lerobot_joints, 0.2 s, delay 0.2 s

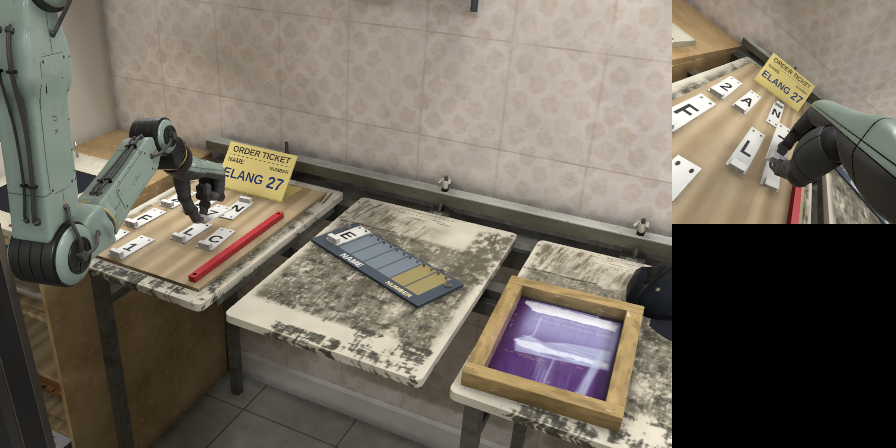R joints -65 -14 121 -9 -68 16, 245 368 84, 4 5 -100, 64 77 6, 0, tips 20 41 148, 22 68 150, 8 53 77, -13 50 69. Torso joints 726. Base. Camera 294 -1087 800, 15 87 -46, 99 -16 1
{"j1.pos": -65.1, "j2.pos": -14.3, "j3.pos": 120.7, "j4.pos": -9.2, "j5.pos": -67.5, "j6.pos": 15.8, "grip.pos": 0, "thumb_x.pos": 19.5, "thumb_y.pos": 41.0, "thumb_z.pos": 147.8, "index_x.pos": 22.2, "index_y.pos": 67.7, "index_z.pos": 149.8, "middle_x.pos": 8.0, "middle_y.pos": 53.4, "middle_z.pos": 77.3, "ring_x.pos": -13.3, "ring_y.pos": 50.3, "ring_z.pos": 68.8, "t1.pos": 726.0, "forward.pos": 0.0, "left.pos": 0.0, "turn_left.pos": 0.0}

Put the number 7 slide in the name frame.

{"j1.pos": -47.3, "j2.pos": -13.1, "j3.pos": 120.7, "j4.pos": -1.2, "j5.pos": -67.1, "j6.pos": 3.0, "grip.pos": 0, "thumb_x.pos": 20.5, "thumb_y.pos": 46.7, "thumb_z.pos": 146.2, "index_x.pos": 23.0, "index_y.pos": 61.9, "index_z.pos": 147.8, "middle_x.pos": 8.0, "middle_y.pos": 53.4, "middle_z.pos": 77.2, "ring_x.pos": -13.3, "ring_y.pos": 50.4, "ring_z.pos": 68.7, "t1.pos": 726.0, "forward.pos": -0.3, "left.pos": 0.0, "turn_left.pos": 0.0}
